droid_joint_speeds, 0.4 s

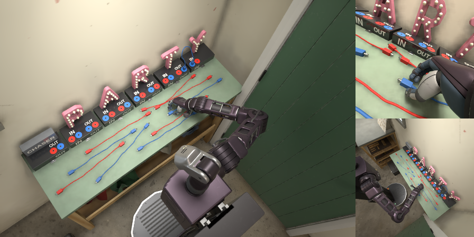R joints 9 67 -38 104 51 -27 40, 446 -275 868, 6 34 -94, 100 1 7, 21, tips 12 23 104, 20 56 105, 5 57 105, -8 34 55, -18 33 50. Torso joints 744. Base. Camera -16 257 2285, 26 -34 -90, -62 -78 11

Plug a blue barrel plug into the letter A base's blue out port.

[0.00, -0.02, -0.01, -0.02, 0.00, 0.01, -0.01, 0.81, 0.000, 0.008, 0.000, -0.002, -0.014, 0.000, 0.000, -0.014, -0.001, 0.000, 0.000, 0.000, 0.000, 0.000, 0.000, 0.000, 0.000, 0.000, 0.000]
